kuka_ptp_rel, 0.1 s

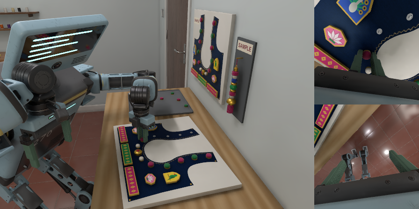R joints 151 52 -76 126 -56 107 -99, 358 -213 218, 0 0 -100, 0 -100 0, 110. L joints 119 42 -79 119 -90 99 -33, 451 164 35, 1 0 -100, 94 -34 1, 22. Torso joints 281. Base. Camera 811 -576 590, -33 84 -43, 93 36 -1

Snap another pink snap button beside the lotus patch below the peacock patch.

L: PTP_REL {A1 0.03, A2 0.03, A3 0.09, A4 0.02, A5 0.09, A6 0.08, A7 0.00}
L: GRIP(0.0)
